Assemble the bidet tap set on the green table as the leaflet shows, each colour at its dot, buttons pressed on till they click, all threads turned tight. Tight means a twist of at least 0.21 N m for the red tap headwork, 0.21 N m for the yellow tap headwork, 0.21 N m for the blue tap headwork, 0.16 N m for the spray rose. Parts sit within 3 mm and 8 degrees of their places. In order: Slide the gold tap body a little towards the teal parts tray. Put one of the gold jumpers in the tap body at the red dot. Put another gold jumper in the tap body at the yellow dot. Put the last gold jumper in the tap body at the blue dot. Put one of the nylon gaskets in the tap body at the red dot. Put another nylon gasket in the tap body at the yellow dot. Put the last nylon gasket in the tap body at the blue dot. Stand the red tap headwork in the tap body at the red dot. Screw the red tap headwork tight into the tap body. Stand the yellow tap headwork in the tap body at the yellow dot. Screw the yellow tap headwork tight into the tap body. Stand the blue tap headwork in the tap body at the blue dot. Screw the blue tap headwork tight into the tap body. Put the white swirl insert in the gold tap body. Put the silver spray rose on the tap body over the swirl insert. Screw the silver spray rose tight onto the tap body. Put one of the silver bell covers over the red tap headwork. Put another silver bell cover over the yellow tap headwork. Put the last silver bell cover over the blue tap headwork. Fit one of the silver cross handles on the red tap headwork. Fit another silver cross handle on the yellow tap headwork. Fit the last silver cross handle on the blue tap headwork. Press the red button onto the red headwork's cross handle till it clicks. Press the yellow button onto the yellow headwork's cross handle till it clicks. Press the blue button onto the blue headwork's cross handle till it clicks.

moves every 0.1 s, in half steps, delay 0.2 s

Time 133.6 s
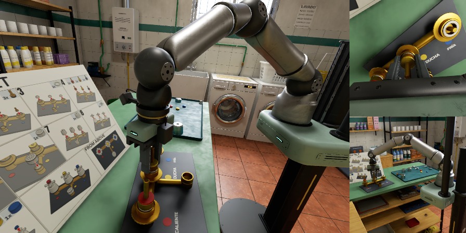C523 R488568327500600500556500583029e548475386

R500502500500608500500
R500502500500608500500
R500502498500608500500
R498502498500610500500
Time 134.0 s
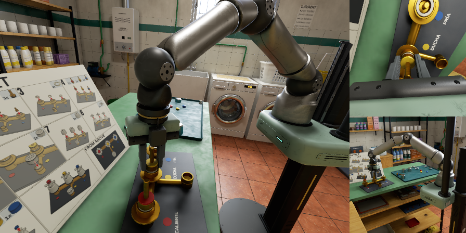C523 R488568328500600500598500519029e551473381

R498502498500610500500
R498502498502608500500
R496502499502608500500
R496502499500610500500
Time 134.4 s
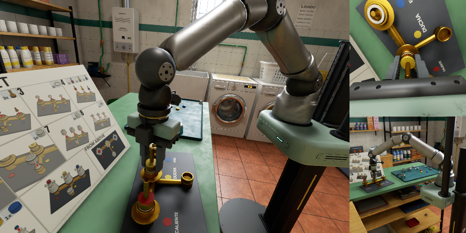C523 R488568327500600500580500440029e555472376

R496502499500608502500
R494502499500608502500
R494502501500608502500
R494502501500610502500
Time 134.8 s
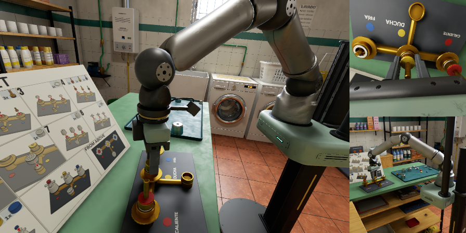C523 R489568327501600500510500400029e558471370

R495502503502610502500
R495502503502608502500
R495502503502608502500
R495502505502604502500
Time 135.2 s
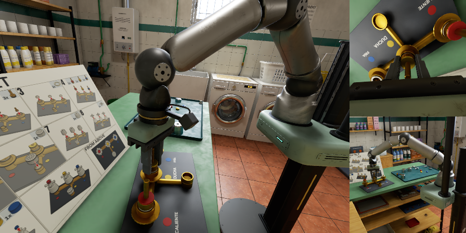C523 R489568327501600499433500426029e561472365

R495502505502590500500
R497502505502576500500
R497500505502566500500
R497500507502560500500
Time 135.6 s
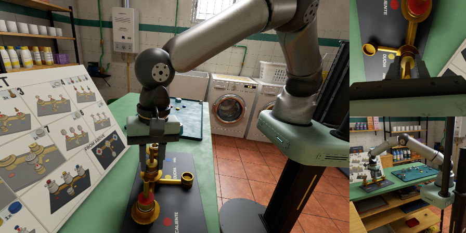C523 R488568327500600499401500486029e564473360

R497500505502558500500
R498500502502554502500
R498500502500548502500
R498500500500538500500
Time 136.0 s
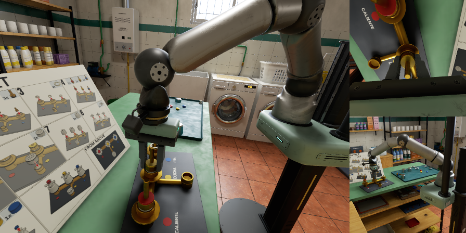C523 R488568327500600500404500529029e565474358

R498500500500522500500
hold
hold
R496500501500502500514
